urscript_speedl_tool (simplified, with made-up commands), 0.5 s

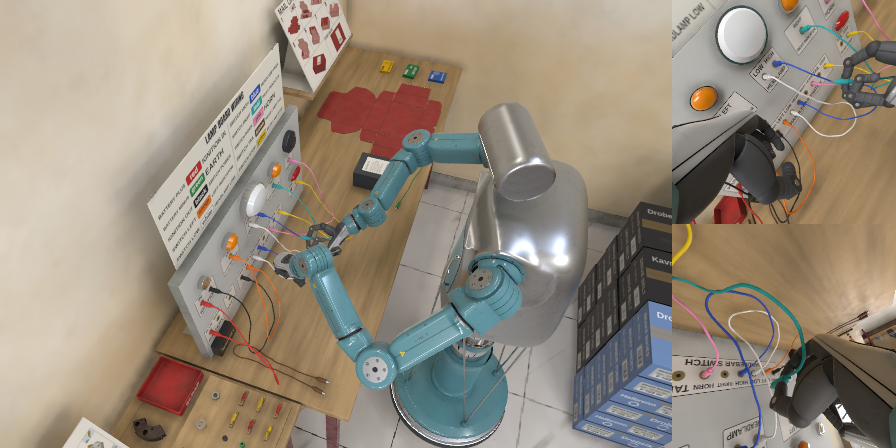R -89 1162 912, -99 0 16, -11 71 -70, 1, tips 17 35 106, 19 56 109, 6 45 62. L -122 1135 746, 0 100 0, 80 0 -60, 12, tips 17 -28 107, 17 -66 108, 6 -43 74. Base. Camera 1329, 0 77 64, 100 0 0

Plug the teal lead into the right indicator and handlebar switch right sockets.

right: speedl(in_tool([0.106, 0.057, 0.187, 0.12, 0.26, 0.02]), a=5)
right: rq_move(254)
right: set_thumb([0.001, 0.003, -0.001])
right: set_index([0.000, -0.001, -0.002])
right: set_middle([0.000, 0.000, 0.000])
left: speedl(in_tool([0.000, 0.000, 0.000, 0.00, 0.00, 0.00]), a=5)
left: rq_move(224)
left: set_thumb([0.000, 0.000, 0.000])
left: set_index([0.000, 0.000, 0.000])
left: set_middle([0.000, 0.000, 0.000])
set_base([0.000, 0.000, 0.000])
